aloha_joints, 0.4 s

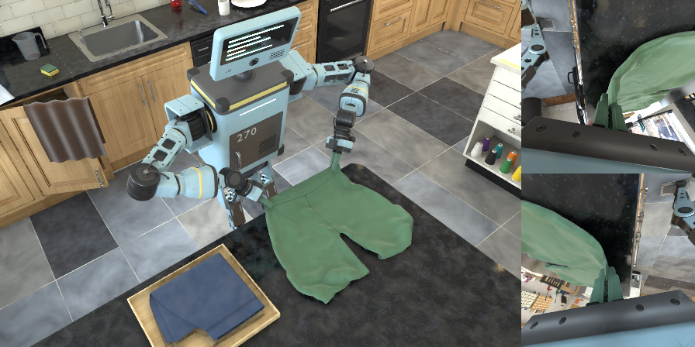R joints 108 60 -122 142 -133 37 3, 326 -127 1007, 34 55 -76, -91 0 -41, 3. L joints 76 79 -85 139 -107 41 -37, 328 203 1010, 33 -57 -75, 91 -2 41, 3. Torso joints 511. Base. Camera 1234 -764 2229, -60 40 -69, 59 81 -4
[1.321, 1.379, -1.487, 2.430, -1.876, 0.708, -0.643, 0.03, 1.892, 1.040, -2.131, 2.473, -2.328, 0.644, 0.050, 0.03, 0.511, 0.000, 0.000, 0.000]

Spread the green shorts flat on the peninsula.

[1.323, 1.388, -1.486, 2.441, -1.876, 0.716, -0.635, 0.00, 1.895, 1.049, -2.133, 2.484, -2.326, 0.649, 0.050, 0.03, 0.511, 0.000, 0.000, 0.000]
